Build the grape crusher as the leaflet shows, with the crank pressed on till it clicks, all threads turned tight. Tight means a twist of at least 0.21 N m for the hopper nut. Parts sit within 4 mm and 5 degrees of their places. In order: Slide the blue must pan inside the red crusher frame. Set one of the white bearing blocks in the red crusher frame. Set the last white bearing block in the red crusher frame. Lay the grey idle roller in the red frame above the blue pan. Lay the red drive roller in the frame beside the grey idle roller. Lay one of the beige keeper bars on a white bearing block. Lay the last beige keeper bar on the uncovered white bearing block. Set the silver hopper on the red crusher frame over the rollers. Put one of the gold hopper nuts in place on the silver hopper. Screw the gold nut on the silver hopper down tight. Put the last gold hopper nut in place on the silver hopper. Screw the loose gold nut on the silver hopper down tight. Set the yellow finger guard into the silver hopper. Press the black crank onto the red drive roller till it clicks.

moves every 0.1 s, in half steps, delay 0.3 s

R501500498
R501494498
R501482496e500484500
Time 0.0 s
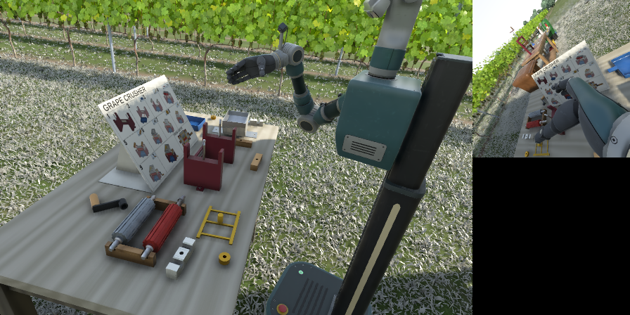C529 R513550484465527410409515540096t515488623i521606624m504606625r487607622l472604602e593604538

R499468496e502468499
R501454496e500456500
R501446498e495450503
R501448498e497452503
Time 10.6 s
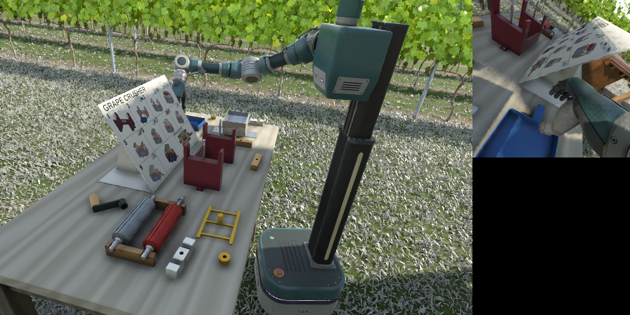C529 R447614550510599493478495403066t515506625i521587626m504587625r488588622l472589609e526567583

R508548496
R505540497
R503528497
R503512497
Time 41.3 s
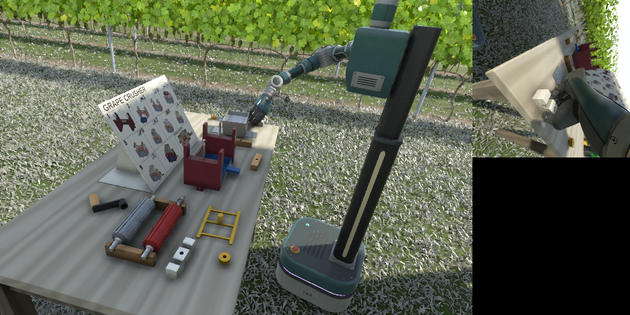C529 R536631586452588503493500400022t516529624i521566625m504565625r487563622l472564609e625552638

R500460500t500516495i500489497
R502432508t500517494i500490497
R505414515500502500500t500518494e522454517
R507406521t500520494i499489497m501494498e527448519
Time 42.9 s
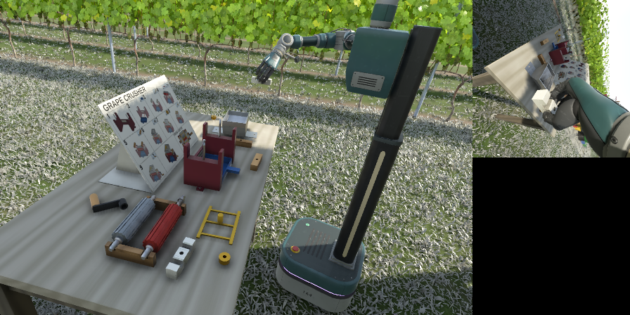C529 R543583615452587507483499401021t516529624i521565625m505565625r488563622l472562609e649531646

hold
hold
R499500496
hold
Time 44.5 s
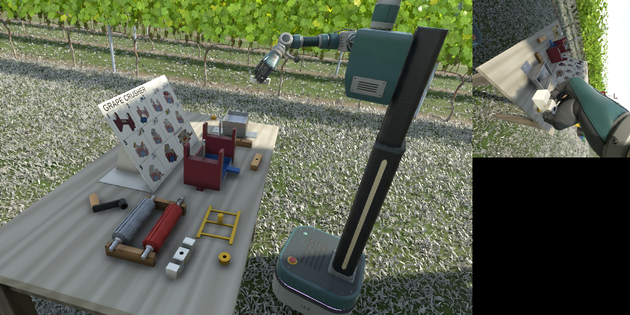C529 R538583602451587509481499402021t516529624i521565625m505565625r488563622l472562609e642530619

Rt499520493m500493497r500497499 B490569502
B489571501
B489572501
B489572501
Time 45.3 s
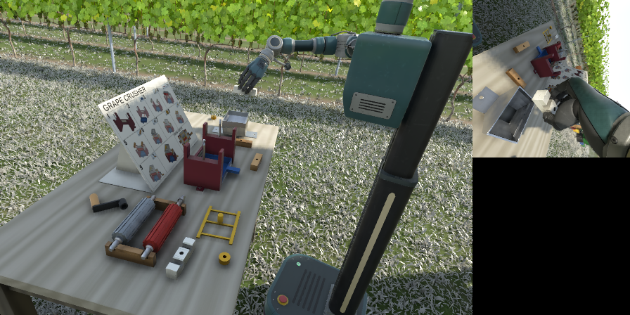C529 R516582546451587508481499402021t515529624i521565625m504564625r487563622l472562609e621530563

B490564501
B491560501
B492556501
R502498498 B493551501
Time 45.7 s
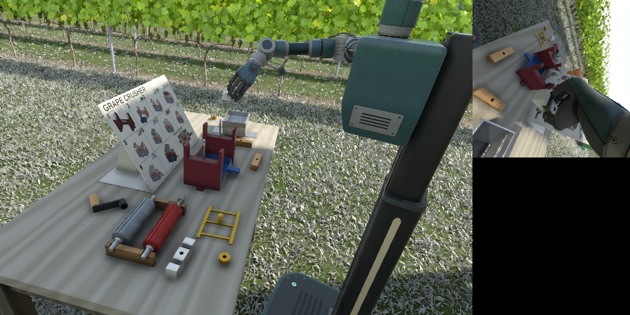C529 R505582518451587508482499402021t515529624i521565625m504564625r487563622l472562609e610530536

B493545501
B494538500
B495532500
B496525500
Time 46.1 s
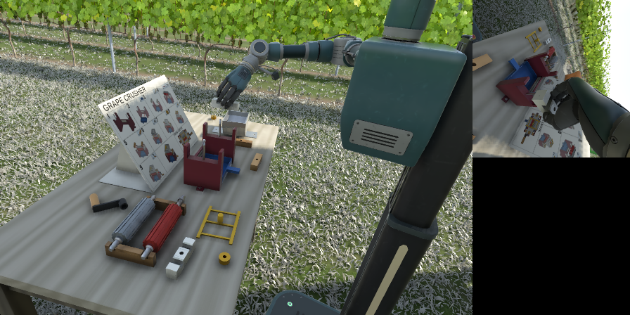C529 R497583495451587508482499402021t515529624i521565625m504564625r487563622l472562609e602530515

B497518501
B499510501
hold
hold
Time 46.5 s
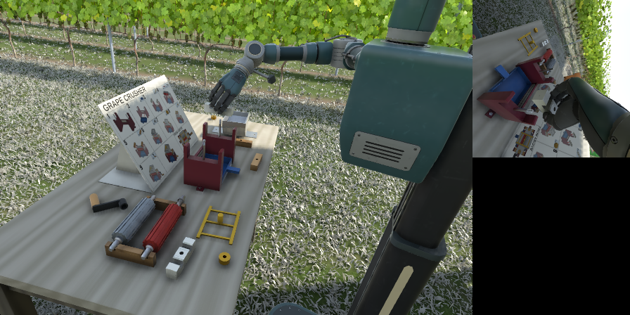C529 R493582483451587508482499402021t515529624i521565625m504564625r487563622l472562609e599530504

hold
hold
hold
hold
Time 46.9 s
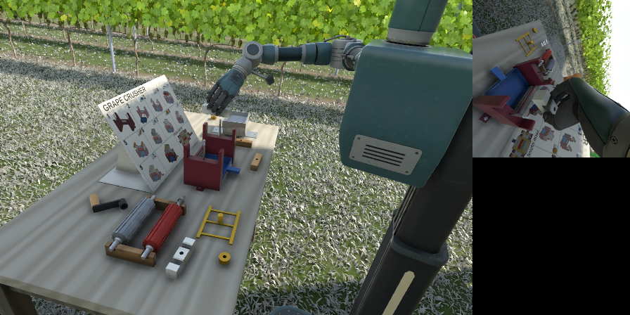C529 R492583482451587508482499402021t515529624i521565625m504564625r487563622l472562609e598530503

hold
hold
R510506508500502500500t500520494r501496499
R517514521
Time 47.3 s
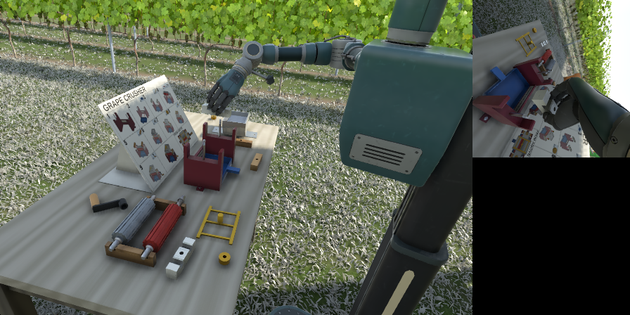C529 R492582482451587508482499402021t515529624i521565625m504564625r487563622l472562609e598530503

R519516525500504500500
R517514521
R513510516
R510508510502502500500
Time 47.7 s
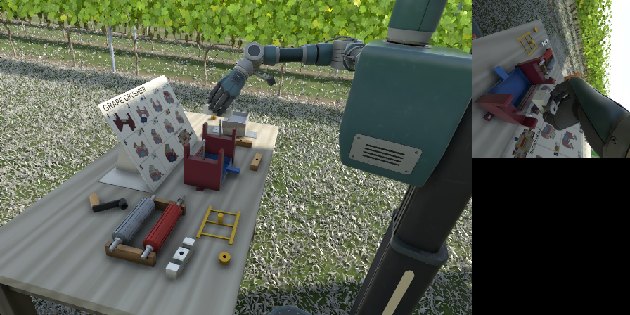C529 R494585485451587508481499402021t515529624i521565625m504564625r488563622l472562609e601531503

hold
hold
hold
hold
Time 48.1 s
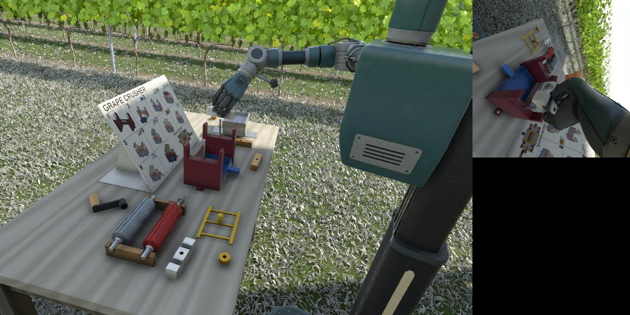C529 R497587488451587510479499402021t515529624i521565625m504564625r488563622l472562609e602532503

R502498498
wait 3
R501498496500498500500
R497500495502494502500
R492502493503492504500
R493506495503492504500
R497508496
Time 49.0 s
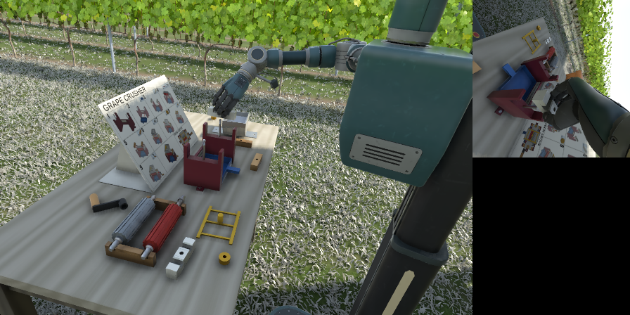C529 R497587488451587509480499402021t515529624i521565625m504564625r488563622l472562609e602532503

R500508498
R502508498502500500500
R501510496
R501512496
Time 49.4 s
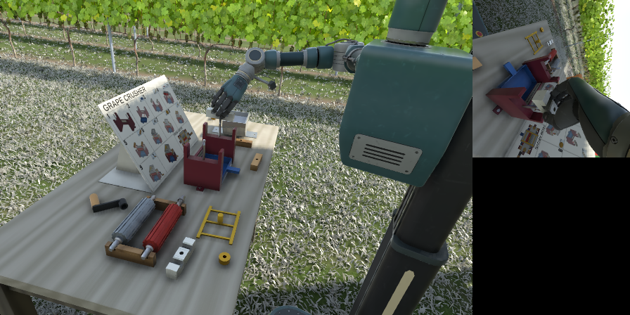C529 R495589488449586508485500401021t515529624i521565625m504564625r488563622l472562609e601533503

R502512498
R502510498
R502508498
R499508496
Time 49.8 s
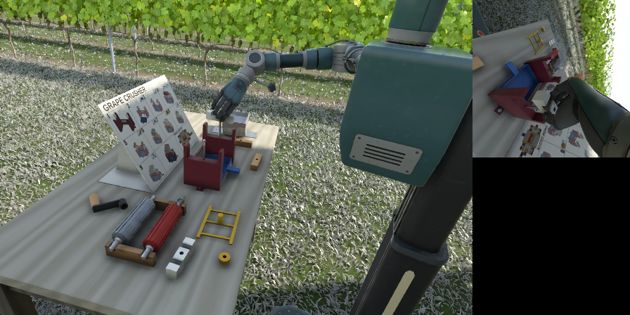C529 R495591488450586509485501401021t515528624i521564625m504564625r488563622l472562609e600533503

R501508496
R502510498
R502510498
R502514498
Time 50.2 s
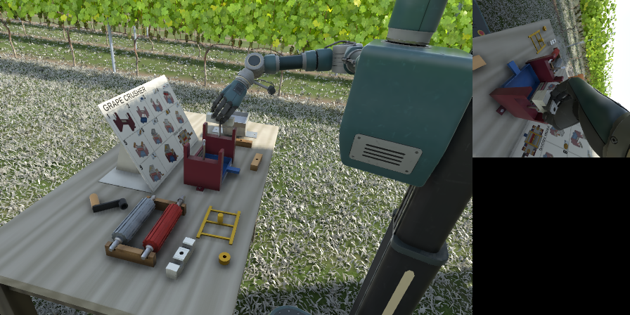C529 R495593488450586509485501401021t515528624i521564625m504564625r488563622l472562609e600534503

R502518498
R502522498
R500500498500500500500t502521493i500491497m500495498
R500498500500500498500t503522493i500490498r500497499
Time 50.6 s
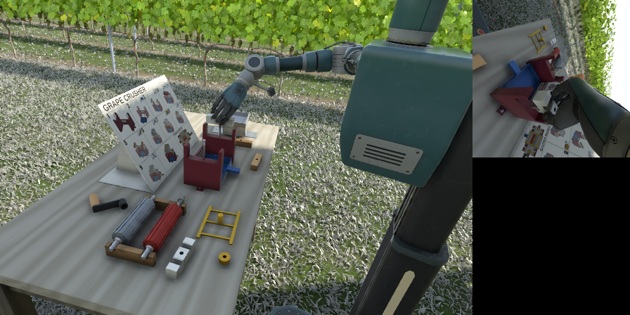C529 R495594488449585509484501401021t514528624i521564625m504564625r488563622l472562609e600535503

hold
hold
hold
hold
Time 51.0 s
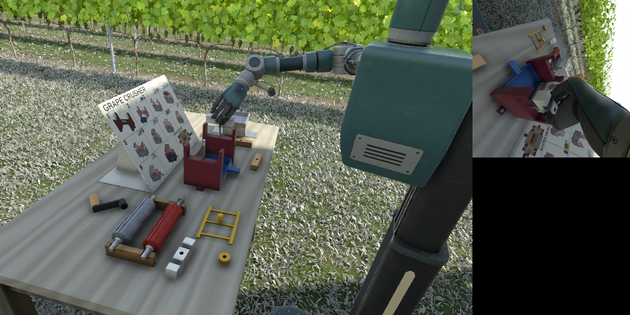C529 R495594488449586509484501401021t515529624i521565625m504564625r488563622l472562609e600535503

Rt501521493i499488496m500494498
R501500496500498502500
R501498496503498504500
R502498498503500504500
hold
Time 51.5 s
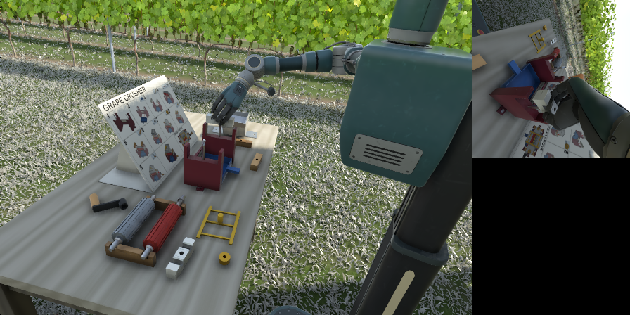C529 R495594488449586508485501401021t515529624i521565625m504564625r487563622l472562609e600535503

R500500498500500502500
R498500498
R499502496t499521493
R499502494
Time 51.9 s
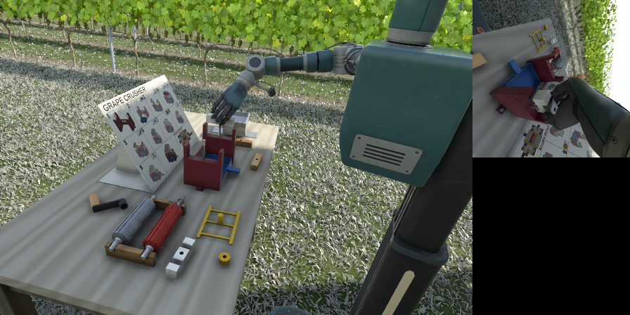C529 R495594488447585509485501401021t515529624i521565625m504564625r487563622l472562609e601535503

R501504494
R501504496
R502504498
R502506500
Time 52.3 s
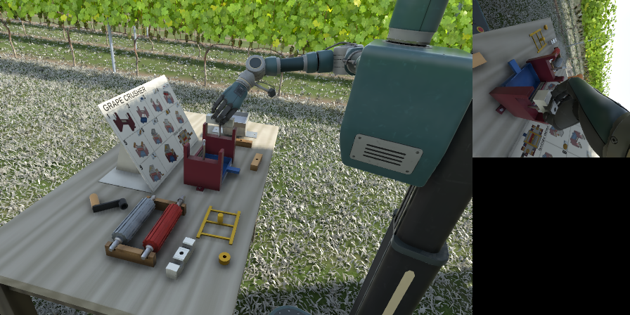C529 R495594488447584509485501401021t514529624i521564625m504564625r487563622l472562609e601535503

R500508500
hold
R500512498
R500516498
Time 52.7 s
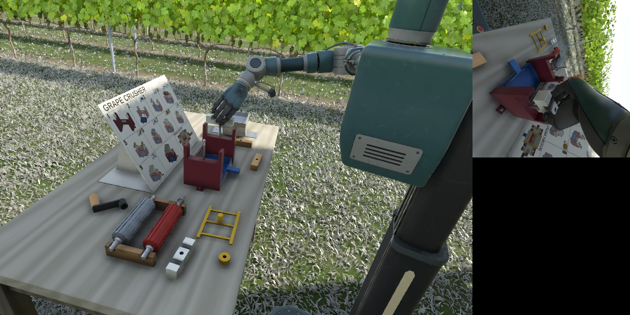C529 R495594488447584509485501401021t514529624i521564625m504564625r487563622l472562609e601535503

R500520498
R500524498
R500500498500500500500t504522493i500490497
R498496498500500498500
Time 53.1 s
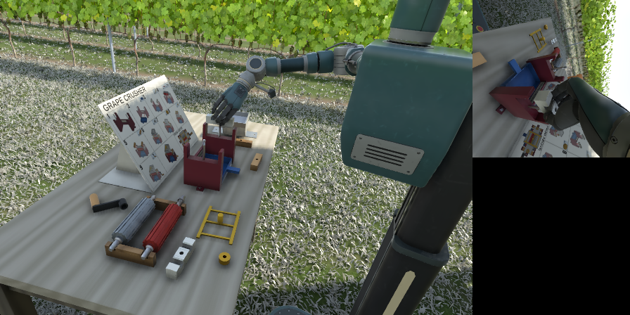C529 R495594488446584509485501401021t513529624i520564625m504564625r487564622l472562609e601535503

hold
hold
hold
hold
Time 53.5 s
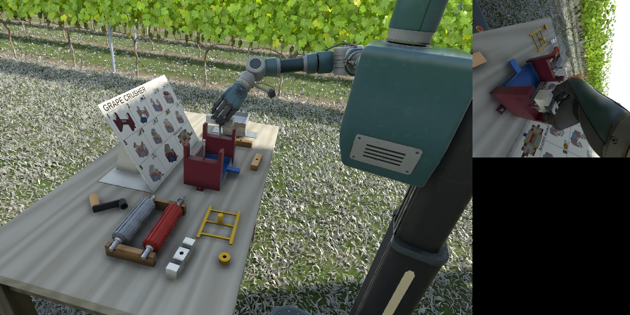C529 R495594488447584509485501401021t515529624i521565625m504564625r488563622l472562609e601535503

hold
R501502496t501521493i500488496
R501504496
hold
R500504498
hold
R501504496
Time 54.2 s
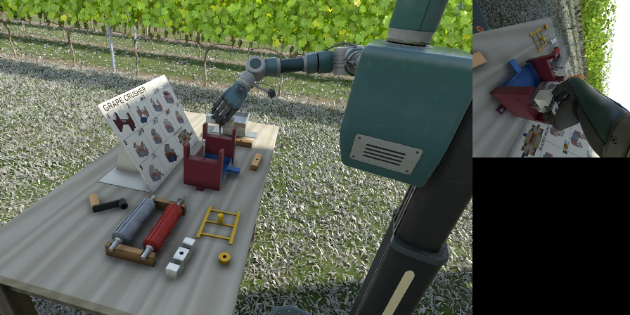C529 R495595488447584509485501401021t514529624i521565625m504564625r488563622l472562609e601535503

R502502498
hold
R501500496
R501498494
R501500496
R499498496
R497498496t500522493i499489497
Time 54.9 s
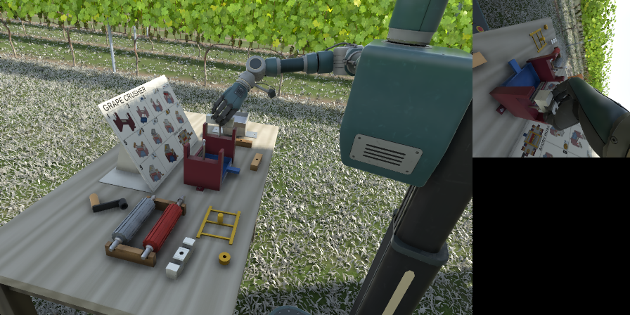C529 R495595488447584509485501401021t514529624i521565625m504564625r488563622l472562609e601535503

R497500495
R499502494
R499504496
hold
R500506498
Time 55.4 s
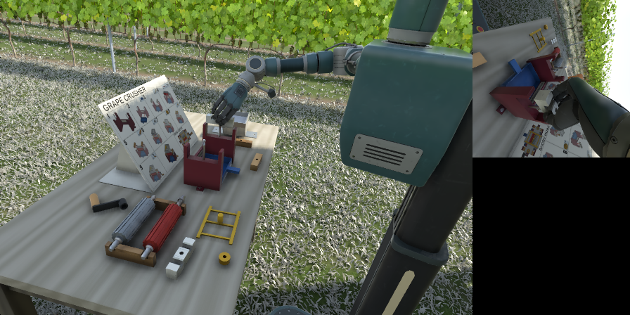C529 R495595488447584509485501401021t513529624i521565625m504564625r488563622l472562609e601535503

hold
R500508498
hold
R502506498
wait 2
R502506500
R500506502
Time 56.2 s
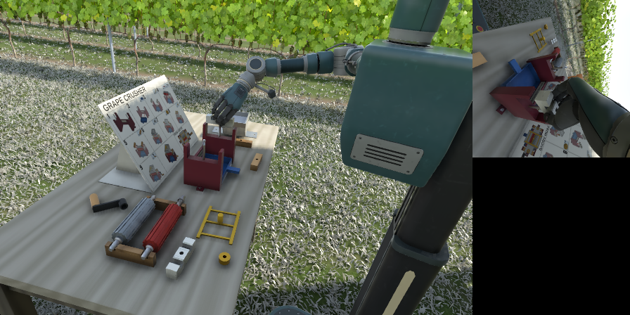C529 R496595488447584509485501401021t513529624i520565625m504564625r487563622l472562609e601536503

R500504500
R502502500
hold
R502500500
R504500497
hold
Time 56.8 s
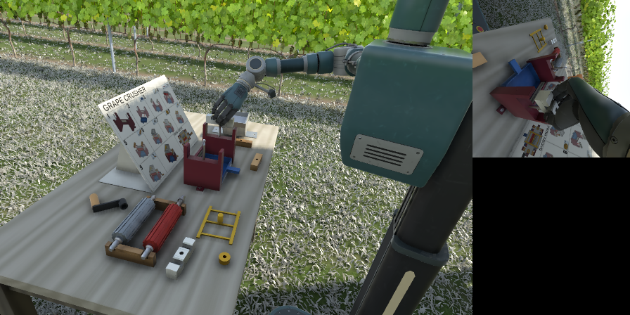C529 R496595488447584509485501401021t513529624i520565625m504565625r487564622l472562609e601536503

R501498494
R499496494
R501500496
R502504498
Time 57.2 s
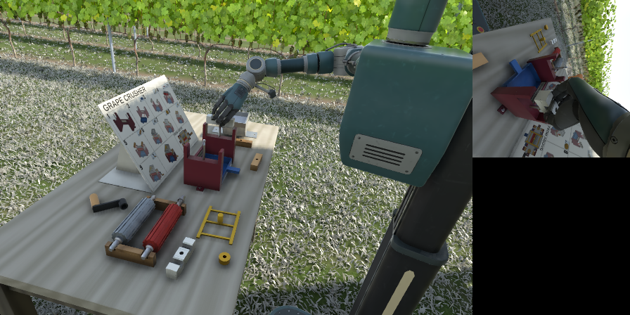C529 R496595488447584509485501401021t513529624i520565625m504565625r487564622l472562609e602536503

R502506498
R500506498
R502506498
R502506498
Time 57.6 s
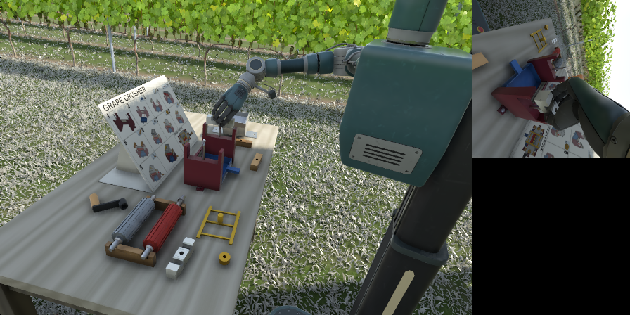C529 R496596488447584509485501401021t513529624i520565625m504565625r487564622l472562609e602536503

R501506496
R499506496
R502506498
R502506498
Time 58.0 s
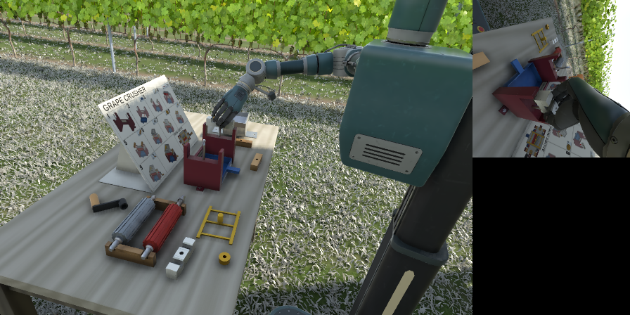C529 R496597488447584509485501401021t513529624i520565625m504565625r487564622l472562609e601536503

R502506498
R501506496
R502506498
R502508498
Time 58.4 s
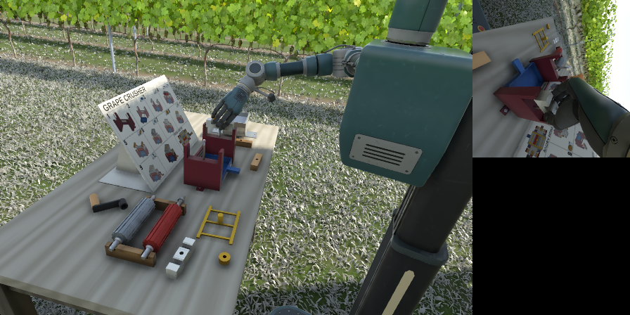C529 R496599488447584509485501401021t513529624i520565625m504565625r487564622l472562609e601537503

R502508498
R499506496
R499504496
R502506498
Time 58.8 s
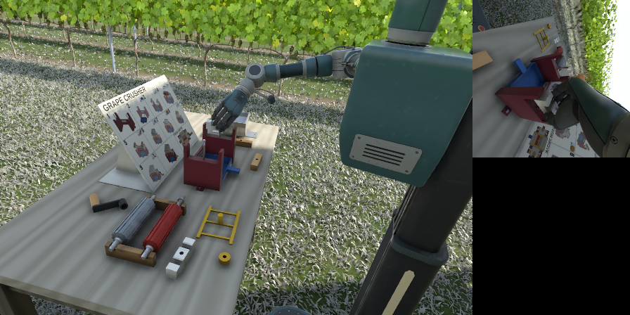C529 R496601488447584509485501401021t513529624i520565625m504565625r487564622l472562609e601538502

R502506498
R502506498
R499506496
R501506496
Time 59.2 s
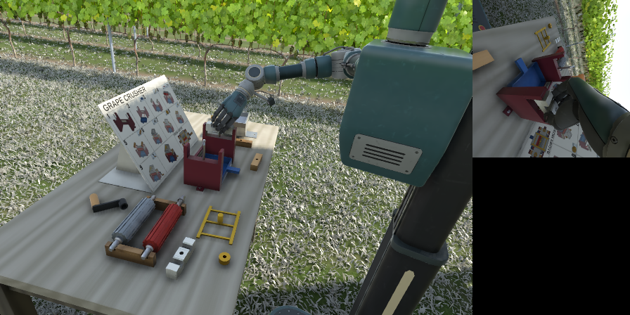C529 R496602488447584509485501401021t513529624i520565625m504565625r487564622l472562609e601538502

R501506496
R502506498
R502506498
R502506498498500500500
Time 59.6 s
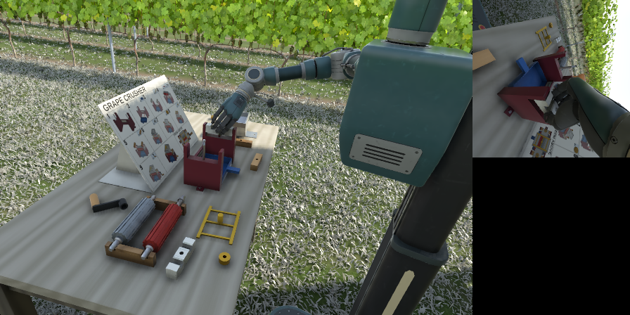C529 R496604488447584509485501401021t513529624i520565625m504565625r487564622l472562609e600539502

R501506496
R499506496
R500506498
R502506498
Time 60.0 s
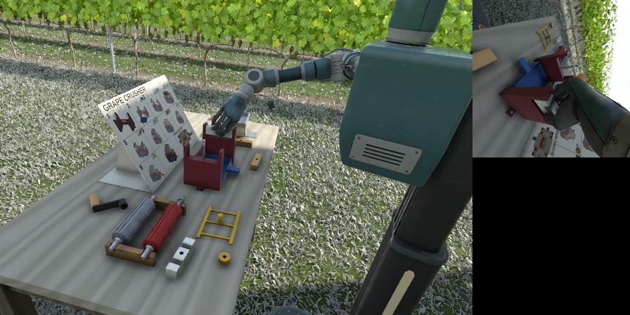C529 R496606488447584508485500401021t513529624i520565625m504564625r487564622l472562609e600540502

R502506498
R502506498
R502506498
R502508498
